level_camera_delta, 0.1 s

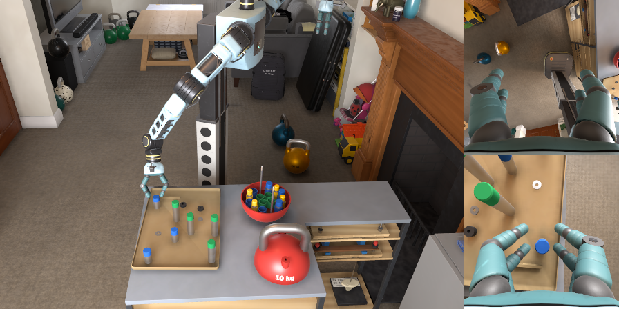R -302 1065 1280, 5 87 -49, -99 0 -10, 38, tips 19 -27 131, 19 27 131, -19 27 131, -19 -27 131. L 452 552 1934, 0 100 0, -30 0 -96, 112, tips 19 66 131, 19 -66 131, -19 -66 131, -19 66 131. Base. Camera 1158, 1 56 83, 100 -2 0

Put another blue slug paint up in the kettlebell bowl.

R500506501500500500499t500500500i500500500m500501500r500500500 L500500500500500500500 B500500500
